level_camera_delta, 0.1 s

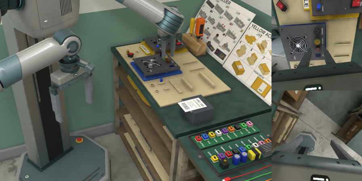R -207 727 939, 0 100 0, -64 0 -77, 128. L 194 933 1714, 0 100 0, 89 0 45, 47. Base. Camera 1027, 1 57 82, 100 -1 0

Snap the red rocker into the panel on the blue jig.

R500500500500500500500 L462494524500458500500 B500500500
